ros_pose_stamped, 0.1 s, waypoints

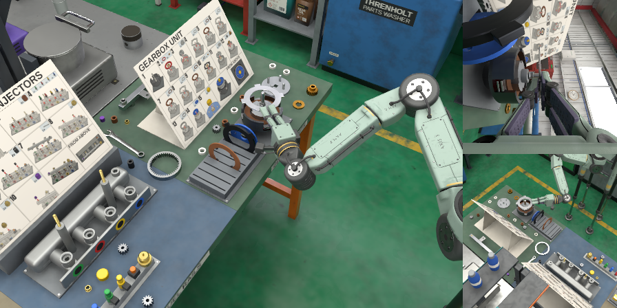R 833 -148 124, 76 -65 0, 0 0 100, 3. Base. Camera 378 768 1143, 35 -54 -77, -85 -53 -1
pose: {position: {x: 0.8329, y: -0.1480, z: 0.1236}, orientation: {x: 0.643, y: 0.293, z: 0.294, w: 0.643}}
gripper: {position: 0.0025}
base: {forward: 0.0000, left: 0.0000, turn_left: 0.000}

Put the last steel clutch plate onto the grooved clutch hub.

pose: {position: {x: 0.8329, y: -0.1482, z: 0.1129}, orientation: {x: 0.667, y: 0.301, z: 0.285, w: 0.619}}
gripper: {position: 0.0001}
base: {forward: -0.0001, left: 0.0000, turn_left: 0.000}
